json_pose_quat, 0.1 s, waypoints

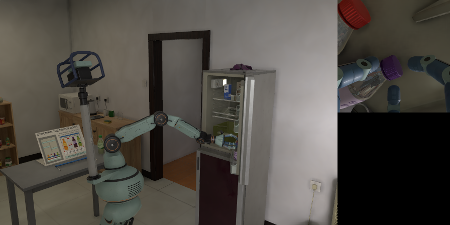R -640 -630 1112, -89 -44 -9, -42 75 50, 42, tips 0 -29 147, 25 14 147, -25 15 147. Base. Camera -1555 1153 1761, 64 -74 -21, -75 -66 0
{"arm": {"position": [-0.640, -0.630, 1.112], "rotation": [0.675, 0.351, -0.648, -0.024], "gripper": 0.042, "thumb": [0.000, -0.029, 0.147], "index": [0.025, 0.014, 0.147], "middle": [-0.025, 0.015, 0.147]}, "base": [0.000, 0.000, 0.000]}

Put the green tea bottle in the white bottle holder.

{"arm": {"position": [-0.600, -0.611, 1.123], "rotation": [0.675, 0.350, -0.649, -0.024], "index": [0.026, 0.014, 0.147]}}
